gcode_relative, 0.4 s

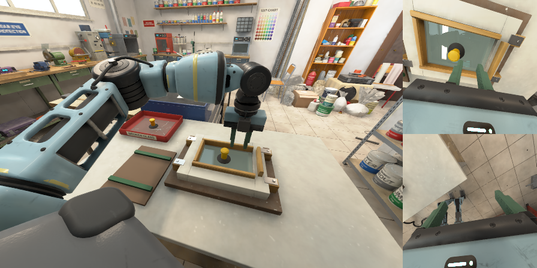R 429 -349 197, 0 0 -100, 0 -100 0, 110. L 551 146 131, 0 -1 -100, 34 -94 1, 32. Base. Camera 194 51 422, 66 46 -59, 57 -82 0

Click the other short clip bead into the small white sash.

T2 G91 G1 X22.9 Y-63.9 Z0.0
